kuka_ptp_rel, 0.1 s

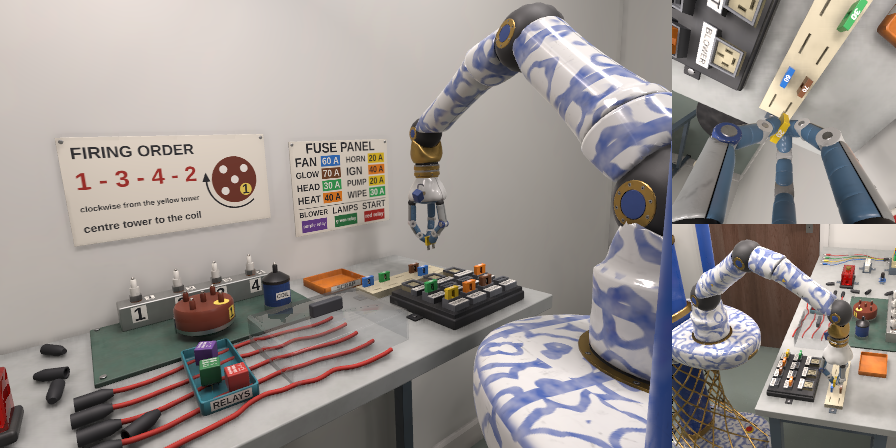R joints 10 43 13 76 -11 62 -14, 619 -19 98, 1 -1 -100, 94 33 1, 0, tips 0 -12 144, 4 4 145, -5 4 144. Torso joints 543. Base. Camera -212 417 304, 96 -24 -17, -25 -97 -6

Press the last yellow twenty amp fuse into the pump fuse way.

PTP_REL {A1 0.96, A2 -4.21, A3 0.61, A4 7.11, A5 0.12, A6 -3.35, A7 0.88}
GRIP(40.9)
SET_thumb({thumb_x 0.0, thumb_y 2.8, thumb_z -2.9})
SET_index({index_x -2.9, index_y -1.0, index_z -5.9})
SET_middle({middle_x 2.9, middle_y -1.0, middle_z -5.9})
